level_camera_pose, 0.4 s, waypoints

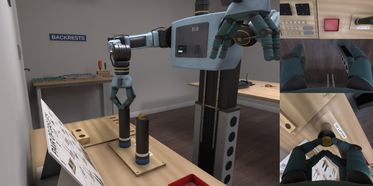R -74 219 762, 0 100 -1, 99 0 -13, 19, tips 18 -16 129, 19 19 130, -19 1 128, -19 -8 128. L 242 4 447, 0 100 0, -51 0 86, 112, tips 19 66 131, 19 -66 131, -19 -66 131, -19 66 131. Base. Camera 416, 0 21 98, 100 0 0
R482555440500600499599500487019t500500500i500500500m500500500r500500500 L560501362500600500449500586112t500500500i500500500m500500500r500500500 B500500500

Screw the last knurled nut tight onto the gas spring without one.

R480554441500600500590500456004t501530483i500455465m500463464r500539466
